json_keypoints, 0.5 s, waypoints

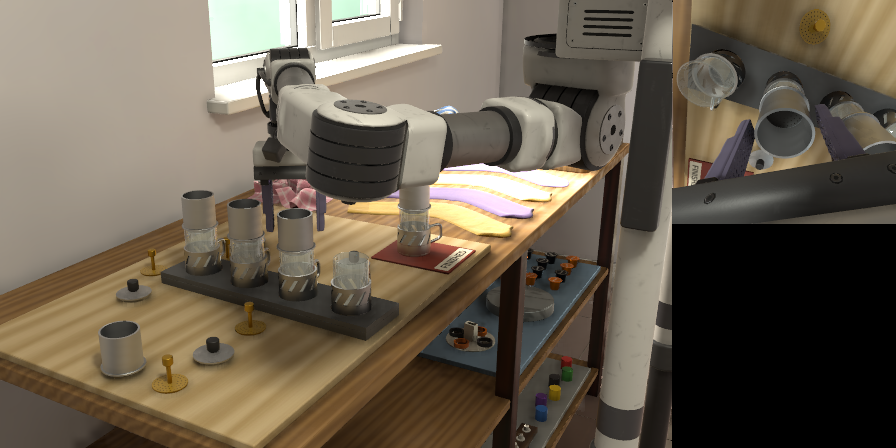R 617 86 151, 0 0 -100, 86 52 0, 64. Base. Camera -31 996 540, 50 -80 -33, -85 -53 -2
{"arm": {"points": [616.8, 86.1, 271.3, 581.0, 64.4, 151.2, 653.1, 107.8, 151.4]}, "base": [0.0, 0.0, 0.000]}

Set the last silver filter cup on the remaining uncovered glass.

{"arm": {"points": [618.6, 90.9, 303.9, 579.9, 67.4, 183.8, 658.0, 114.4, 184.0]}}
